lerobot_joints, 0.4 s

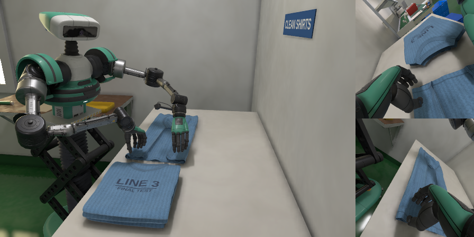R joints 53 45 -66 112 84 -63 -41, 379 -36 46, -1 1 -100, -8 100 1, 39, tips 15 20 124, 21 74 125, 4 74 126, -12 74 122, -28 76 109. L joints 81 28 -87 73 95 -47 -27, 577 11 67, 0 -2 -100, -41 91 -2, 39, tips 15 -20 124, 21 -74 125, 4 -74 125, -13 -75 122, -27 -77 109. Torso joints 263. Base. Camera 1028 -1014 589, -37 87 -32, 92 40 0
{"right_j1.pos": 53.1, "right_j2.pos": 45.3, "right_j3.pos": -65.6, "right_j4.pos": 111.5, "right_j5.pos": 84.2, "right_j6.pos": -62.7, "right_j7.pos": -40.8, "right_grip.pos": 41, "right_thumb_x.pos": 14.8, "right_thumb_y.pos": 19.9, "right_thumb_z.pos": 124.3, "right_index_x.pos": 21.1, "right_index_y.pos": 73.7, "right_index_z.pos": 125.2, "right_middle_x.pos": 3.7, "right_middle_y.pos": 74.1, "right_middle_z.pos": 125.5, "right_ring_x.pos": -12.3, "right_ring_y.pos": 74.3, "right_ring_z.pos": 121.7, "right_little_x.pos": -27.8, "right_little_y.pos": 76.3, "right_little_z.pos": 109.4, "left_j1.pos": 80.7, "left_j2.pos": 27.6, "left_j3.pos": -87.4, "left_j4.pos": 73.3, "left_j5.pos": 95.1, "left_j6.pos": -46.8, "left_j7.pos": -27.1, "left_grip.pos": 41, "left_thumb_x.pos": 14.8, "left_thumb_y.pos": -19.8, "left_thumb_z.pos": 124.1, "left_index_x.pos": 20.8, "left_index_y.pos": -73.6, "left_index_z.pos": 125.1, "left_middle_x.pos": 3.8, "left_middle_y.pos": -73.9, "left_middle_z.pos": 124.7, "left_ring_x.pos": -12.8, "left_ring_y.pos": -74.8, "left_ring_z.pos": 121.8, "left_little_x.pos": -27.4, "left_little_y.pos": -76.6, "left_little_z.pos": 109.4, "t1.pos": 263.5, "forward.pos": 0.0, "left.pos": 0.0, "turn_left.pos": 0.0}

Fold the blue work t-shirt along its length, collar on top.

{"right_j1.pos": 52.6, "right_j2.pos": 45.3, "right_j3.pos": -65.9, "right_j4.pos": 111.4, "right_j5.pos": 83.8, "right_j6.pos": -62.2, "right_j7.pos": -41.3, "right_grip.pos": 41, "right_thumb_x.pos": 14.9, "right_thumb_y.pos": 19.8, "right_thumb_z.pos": 124.3, "right_index_x.pos": 21.0, "right_index_y.pos": 73.7, "right_index_z.pos": 125.2, "right_middle_x.pos": 3.7, "right_middle_y.pos": 74.6, "right_middle_z.pos": 125.5, "right_ring_x.pos": -12.3, "right_ring_y.pos": 74.4, "right_ring_z.pos": 121.6, "right_little_x.pos": -27.8, "right_little_y.pos": 76.5, "right_little_z.pos": 109.4, "left_j1.pos": 79.7, "left_j2.pos": 26.6, "left_j3.pos": -89.3, "left_j4.pos": 71.4, "left_j5.pos": 95.9, "left_j6.pos": -44.3, "left_j7.pos": -28.6, "left_grip.pos": 41, "left_thumb_x.pos": 14.9, "left_thumb_y.pos": -19.6, "left_thumb_z.pos": 124.1, "left_index_x.pos": 20.7, "left_index_y.pos": -73.7, "left_index_z.pos": 125.1, "left_middle_x.pos": 3.8, "left_middle_y.pos": -73.9, "left_middle_z.pos": 124.7, "left_ring_x.pos": -12.7, "left_ring_y.pos": -75.1, "left_ring_z.pos": 121.7, "left_little_x.pos": -27.3, "left_little_y.pos": -77.0, "left_little_z.pos": 109.3, "t1.pos": 261.9, "forward.pos": 0.1, "left.pos": 0.0, "turn_left.pos": 0.0}
